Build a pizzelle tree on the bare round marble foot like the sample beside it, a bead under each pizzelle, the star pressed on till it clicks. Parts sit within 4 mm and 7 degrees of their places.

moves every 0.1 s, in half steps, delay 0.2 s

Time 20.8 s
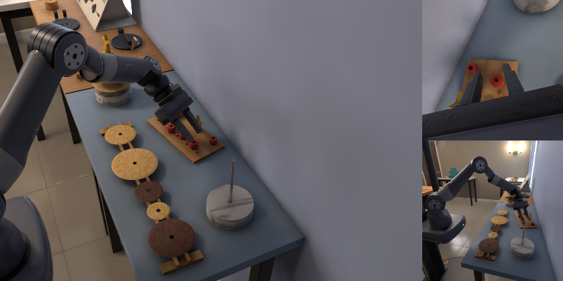C540 R497700489561571464450500414037e425609451

R499536498
R499528498
R499516498
hold
hold
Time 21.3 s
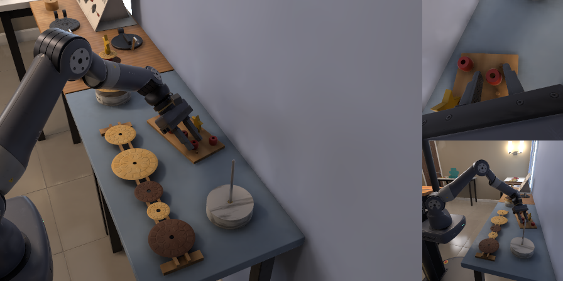C540 R497709489561571464450500414037e427614454

R499498498502500499483
hold
hold
hold
R500494496
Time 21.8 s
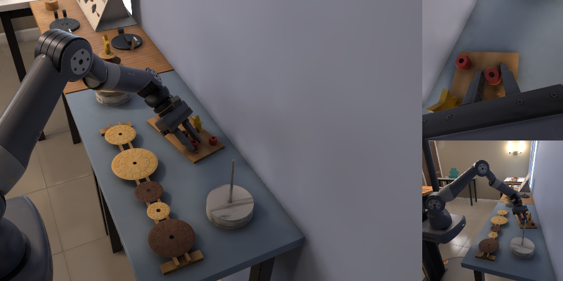C540 R497710489561571464450500414026e427614454

R500482496500500500494
R500466496
R503442485
R507420469
R514420445
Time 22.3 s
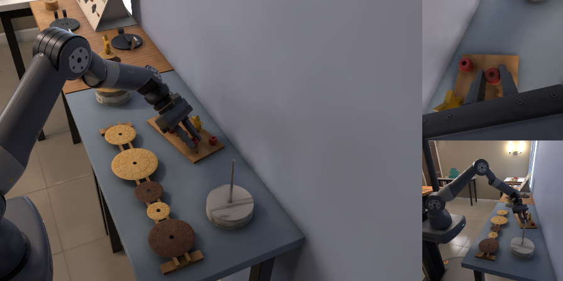C540 R497705488561571464450500414026e426609451

R521430428
R525436419
R526434416
R526436416
R523436415
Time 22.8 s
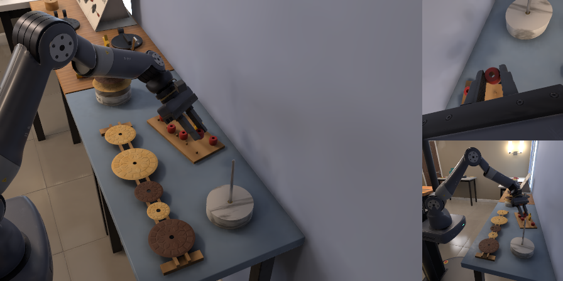C540 R502685472561571465450500414026e424594435

R523436418
R525436419
R524440420
R523446423
R519466433
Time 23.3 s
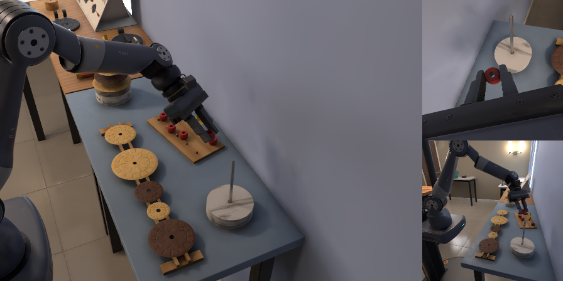C540 R510668450561571465450500414026e419583418

R516486444
R513498460
R508504469
R506504481
R501500493
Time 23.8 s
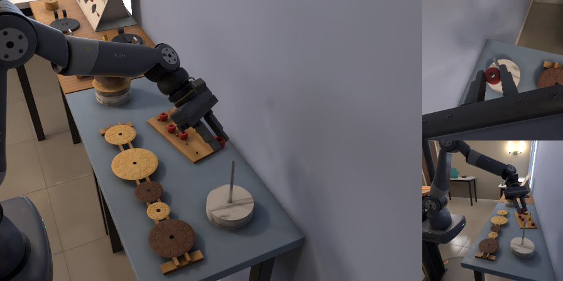C540 R514662435561571465450500414026e418580411

hold
hold
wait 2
R500500500
hold
hold
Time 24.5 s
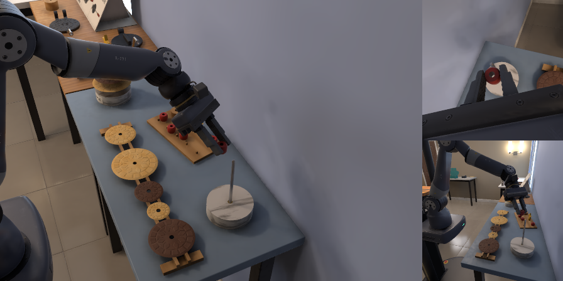C540 R515663434561571465450500414026e418580411

hold
R511498492
R525500483
R532502479
R529502482
R519508488
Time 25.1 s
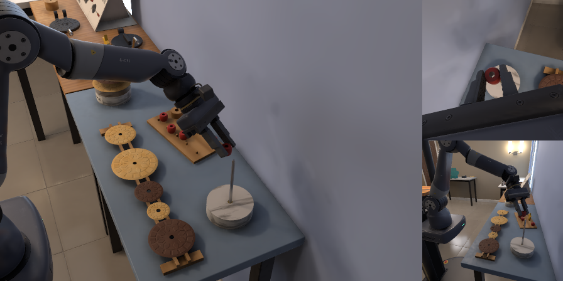C540 R519663431561571465450500414026e421581411

R508512494
R501516497
R499520498
R499530498
R499540498
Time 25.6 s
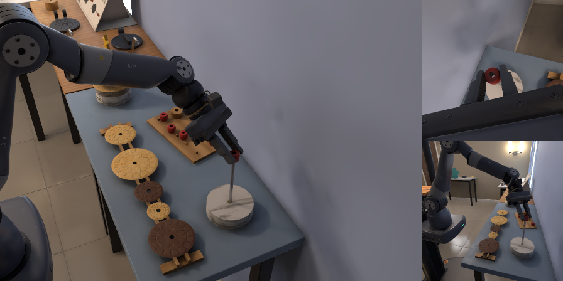C540 R522667430561571465450500414026e424583411

R499548498
R499556498
R499562498
R499568498
R499572498
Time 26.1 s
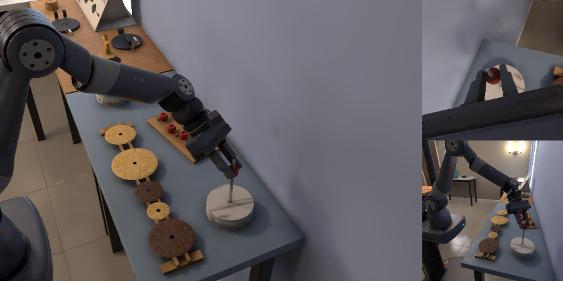C540 R522681430561571465450500414026e429587415

R499570498
R499562498
R500552500
R499536498
R499522498
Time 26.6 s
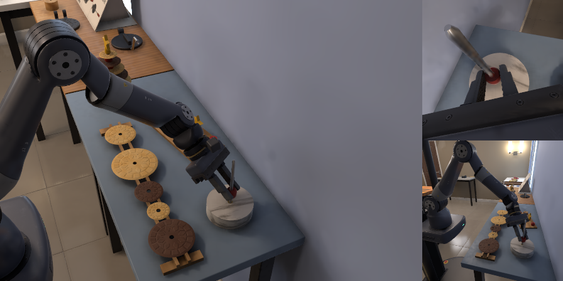C540 R522699430561571465449500414026e438594420

R499508498
hold
hold
R499500498500500500511
hold
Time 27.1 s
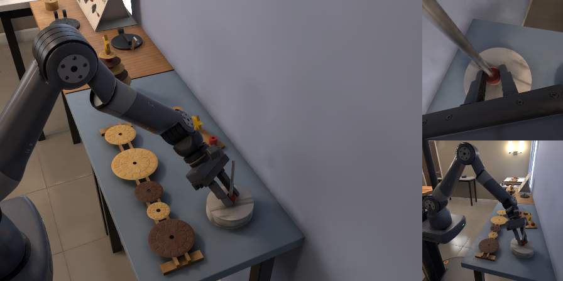C540 R522702430561571465450500414026e439596421

R499498498
hold
hold
hold
R494490501
R484478508
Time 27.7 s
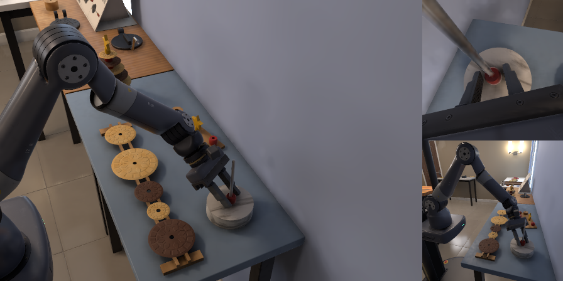C540 R522702430561571465450500414037e439596421

R466466518497498499500
R442456528496496500500
R430458530488492499478
R432470525478486498500
R436484520471482497500
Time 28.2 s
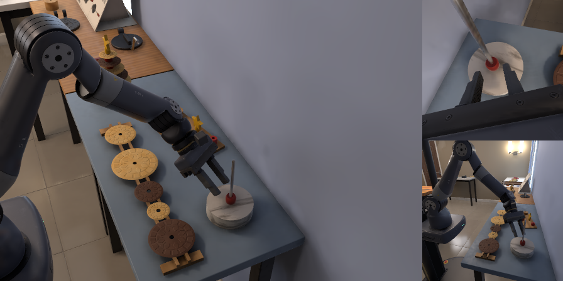C540 R511693435563569464453496412036e429589422

R436490520469480496500
R438494519469478496500
R438494519469478496500
R436496520469480496500
R436498520469480496500
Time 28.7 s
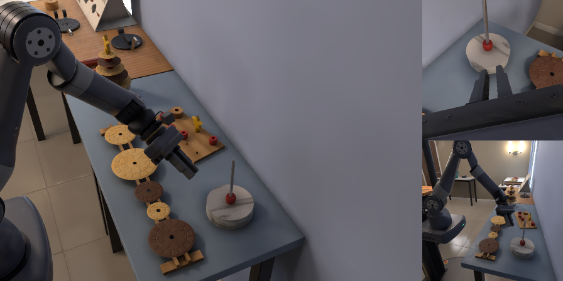C540 R494690441573555459470472409015e420588428

R438498519470480498500
R436498520470480498500
R436500520469478496500
R438502519469478496500
R439502521470480498500
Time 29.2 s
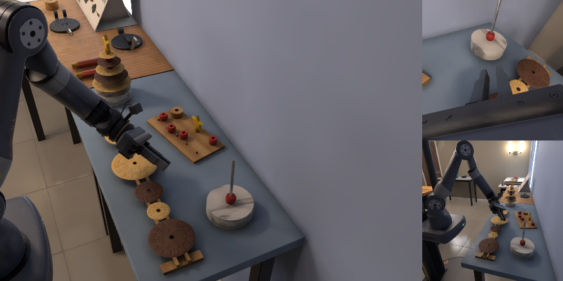C540 R476690447583540461486446417015e411590437

R440504523470480498500
R439506521469480496500
R437508522469478496500
R440508523471478497500
R439508521471480497500
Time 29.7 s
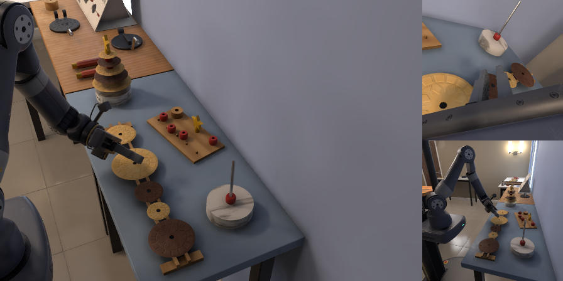C540 R459691454591526468500424435015e400594447

R437510522469480496500
R438512524469478496500
R438514524470480498500
R438514524470480498500
R441516522469478496500
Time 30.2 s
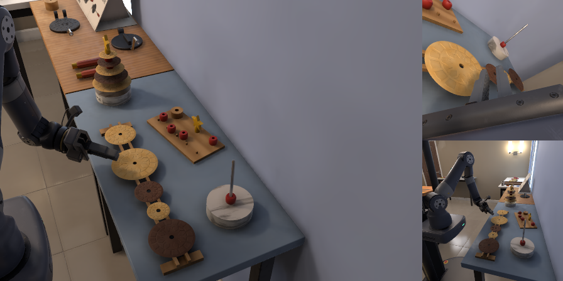C540 R442694460597516481508408461015e385601455

R446520522469478496500
R458528520469480496500
R481538515471480497500
R497540508474482498500
R506532503481488499500
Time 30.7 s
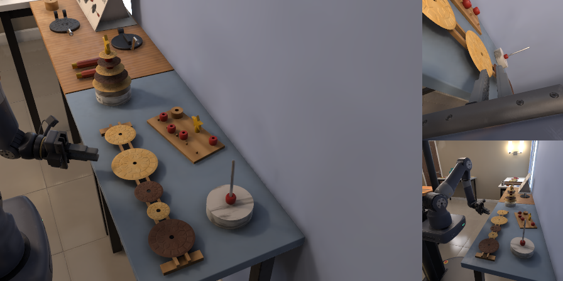C540 R430701466600509498509401491015e372611462

R507518501491494500500
R504508498
R501502497500498500500
hold
hold
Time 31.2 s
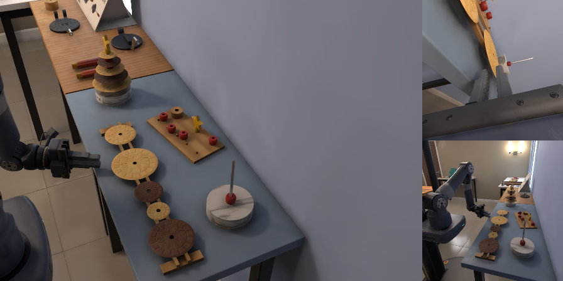C540 R431706467600508503508400500015e372616465

R511502499
R521504498
R530506498
R532506497
R530504498
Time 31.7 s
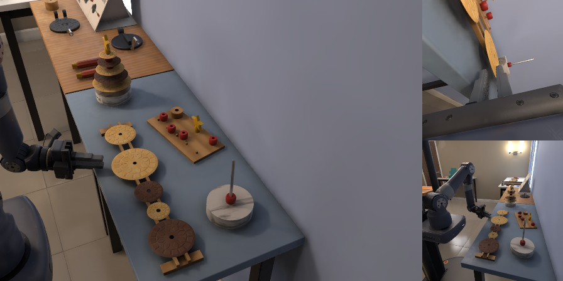C540 R434707467600508503508400500015e376617466

R527502500
R522500500
R520500499
hold
R504498498
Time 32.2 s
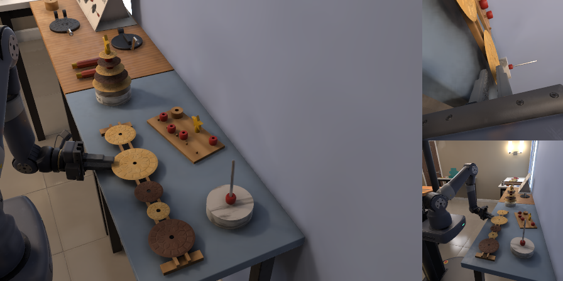C540 R441708467600509503509400500015e383618467

hold
R499498498500500500497
R499500498
R502500499500500500497
R502500499
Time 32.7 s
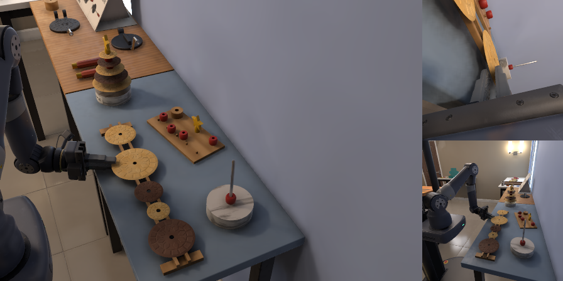C540 R442708467600509503509400500012e383618467

R499500498500500500497
R499498498
hold
hold
R501496497
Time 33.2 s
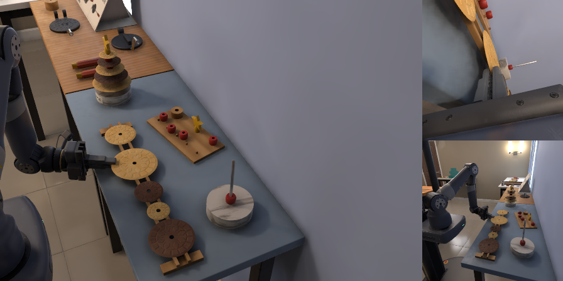C540 R442707467600508503508400501004e383618467

R501488497501500502507
R501480497
R499474498
R494460497
R488436495500502500500
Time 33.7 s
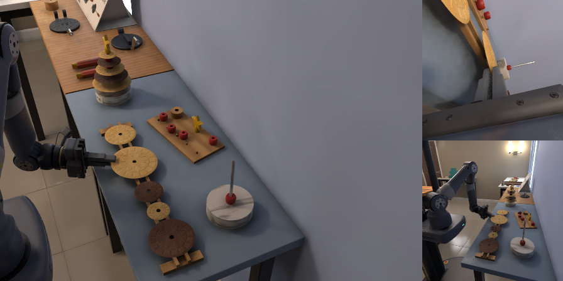C540 R442704467600509503509400500003e383614465

R505420488500508500500
R537418481500518500500
R563424474502522499500
R573430471501524497500
R576436469499524498500
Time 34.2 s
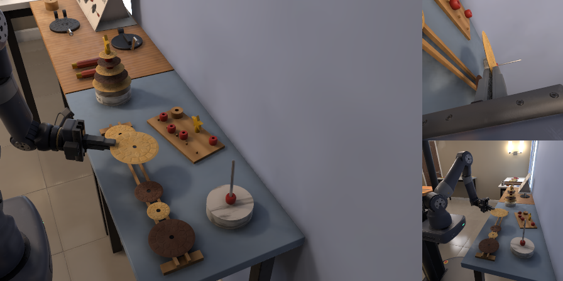C540 R448685464599510493510400499003e389596450

R579438470500524500500
R583442468500524500500
R583446468500524500500
R584450467500524500500
R586454466502524499500
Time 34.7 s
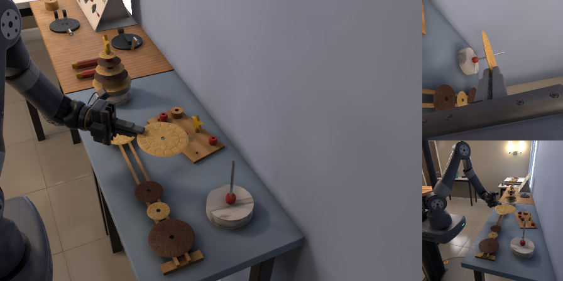C540 R469669456595510470509400497003e402587437

R587462468502524499500
R589466467500524500500
R591472466500524500500
R593480467500522500500
R581494469500518500500
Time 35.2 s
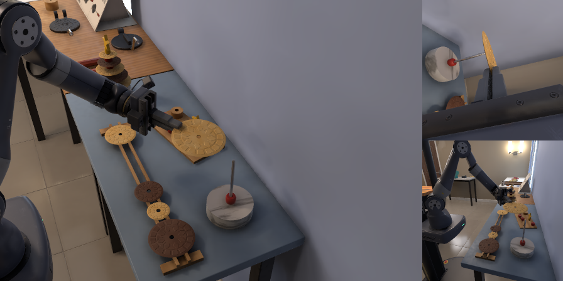C540 R494659447585510448508401494003e414587431

R563506469500516500500
R541514474500512500500
R527516479500510500500
R514512484500506500500
R504506491
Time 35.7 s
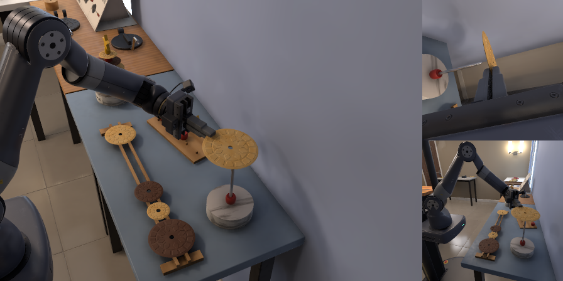C540 R510660440577510437508401494003e426593432

hold
hold
hold
R500508500
R502518499
R502520499
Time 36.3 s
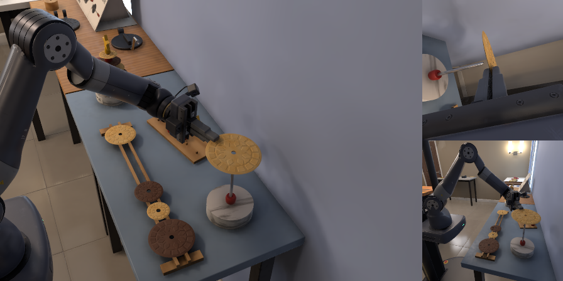C540 R511662439576510436508401493003e427594433

R501518497
R499522498
R499526498
R499534498
R499544498
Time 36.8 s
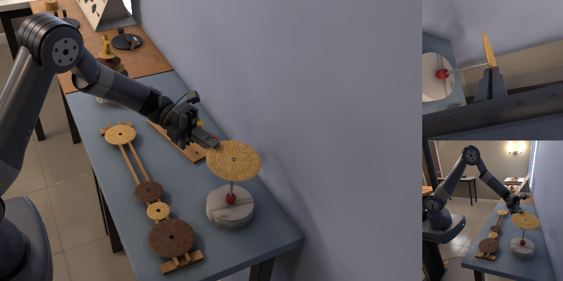C540 R511668439576510436508401493003e429598436

R499556498
R501562497
R501564497
R499564498
R499562498
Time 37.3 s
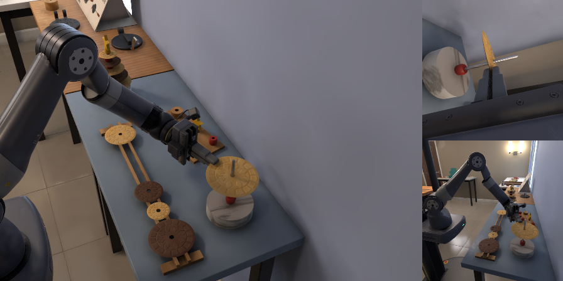C540 R511684439576510436508401493003e435607442

R499556498
R498540496
R498522496
R499508498
hold
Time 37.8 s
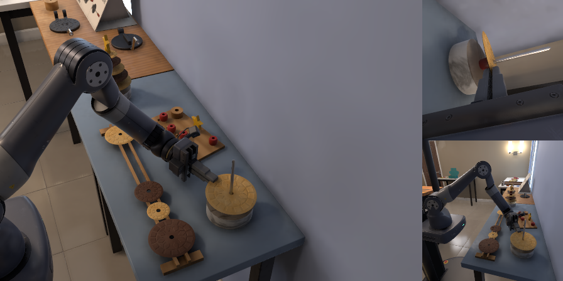C540 R511696439576510436508401493003e439616446

hold
hold
R498498496500500500511
hold
hold
hold
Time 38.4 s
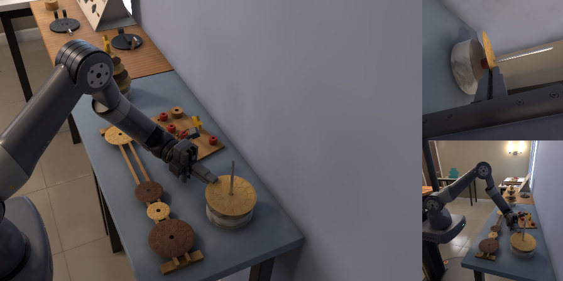C540 R511697439576510436508400494014e439616446

hold
R499498498
R495500503
R487504509
R474498518
R462484531
R460478539508502498522
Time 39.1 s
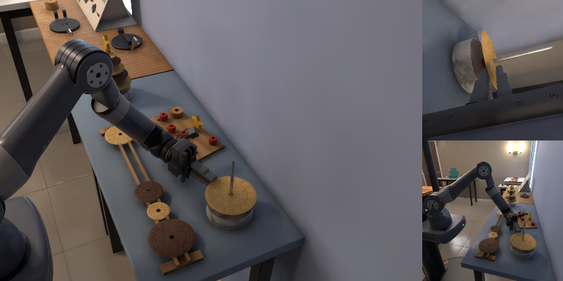C540 R509697441576510436508401494014e437616448

R466482543521506496500
R474488545529508496500
R481494546534508496500
R483500545536510495500
R485500544535510493500
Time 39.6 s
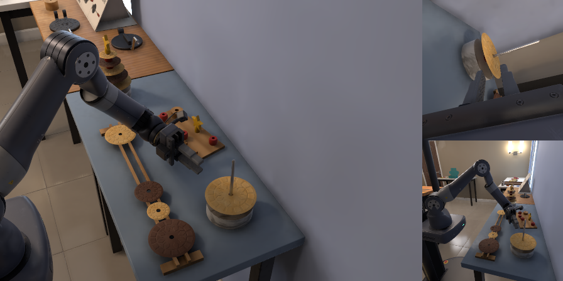C540 R500693454573520435504403474036e429612451

R485500544535508493500
R485500544536508495500
R484500547536510495500
R484500547536510495500
R486500546536510495500
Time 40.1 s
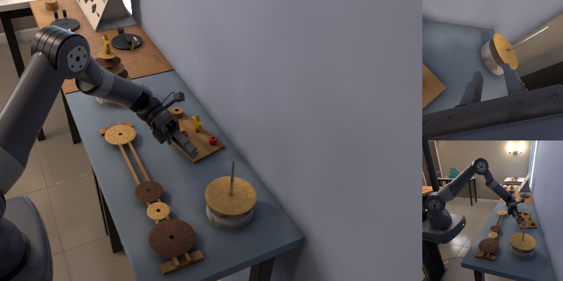C540 R496694466569536438496415447036e425611452

R486500546536510495500
R484500547535510493500
R484500547535508493500
R485500549537508494500
R485498549537510494500
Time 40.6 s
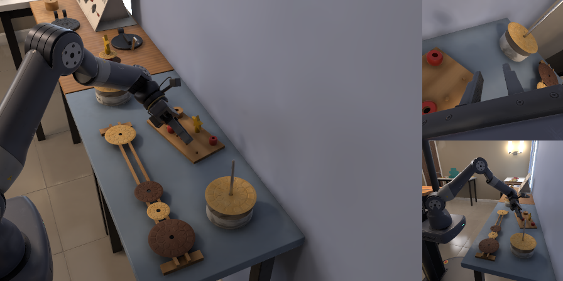C540 R492694479566551445485437423036e421610454

R485498549536510495500
R485498549535508493500
R487500548535508493500
R489502544536510495500
R495510534536510495500
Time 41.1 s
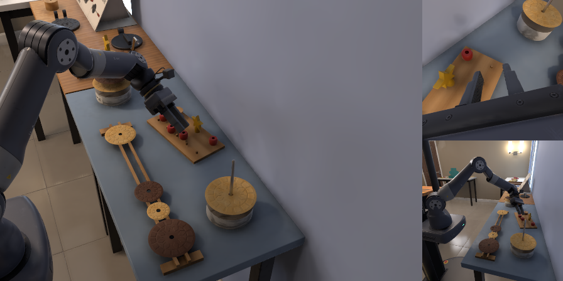C540 R488695493566563459475467409036e418609454

R504520521533508494500
R508522507527506495500
R509518500521506496500
R505510497512504498500
R503504496504500500500
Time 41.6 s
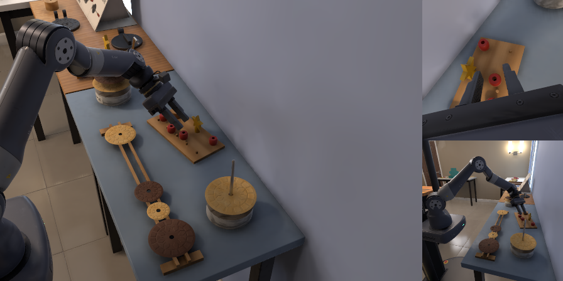C540 R488699500566570473466496406036e419608454

hold
hold
hold
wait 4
R500510496
R500524496
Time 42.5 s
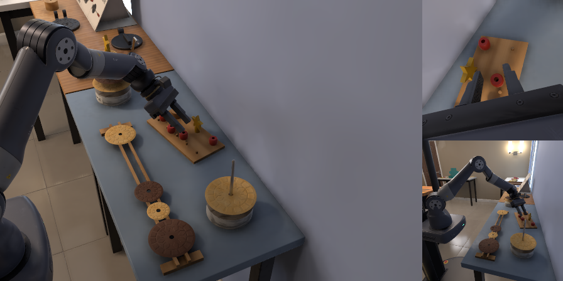C540 R489700500566571475466500406036e419608453

R498534496
R499536498
R499528498
R499518498
R499506498
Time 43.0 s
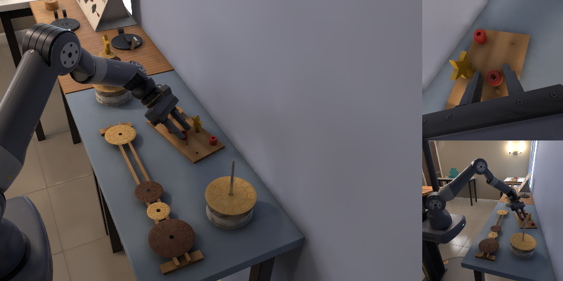C540 R489708500566571475466500406036e420612456

hold
R499498498500500500483
hold
hold
hold
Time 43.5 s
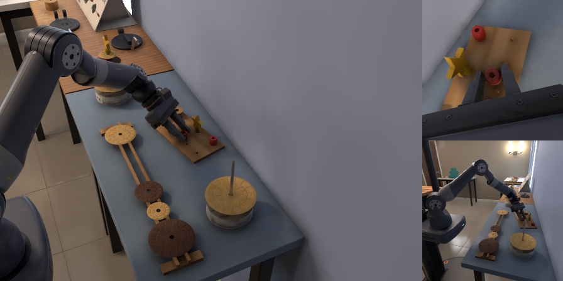C540 R489709500566571475466499406026e421613456

R498496496
R500482496
R502464495
R505440484
R510424468500504500500
R520426442500506500500
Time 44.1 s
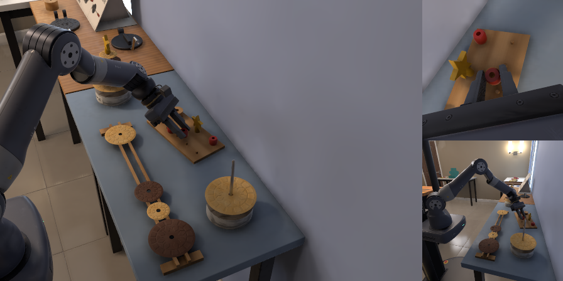C540 R489704499566571475466499406025e420608453

R529438422500506500500
R533444413500506500500
R532446415500506500500
R532446415500506500500
R533446413500508500500
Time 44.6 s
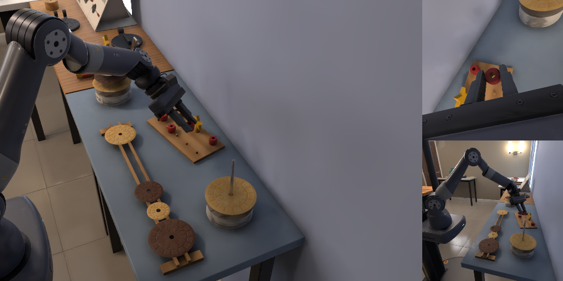C540 R496687482565571473461500408025e420594438

R532446414500508500500
R532446414499506498500
R533444413499506498500
R532446415500508500500
R531450416500508500500
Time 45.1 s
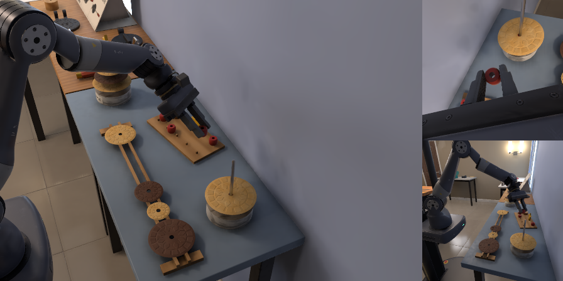C540 R505672459563571469456500410025e419585422

R530456419500506500500
R524472433500504500500
R520488447499504498500
R514500459499504498500
R511504469
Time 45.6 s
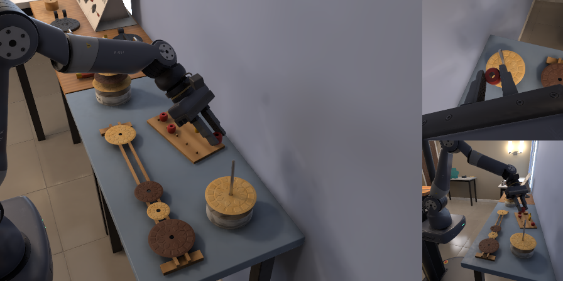C540 R513662439561571466451500413025e418580412

R506504481
hold
R499498498
hold
hold
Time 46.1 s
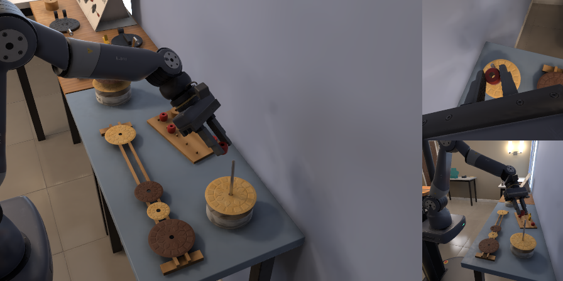C540 R515662434561571465450500413025e418580411

hold
R511500492
R526500484
R531502482
R527504483
R519508488
R506514495
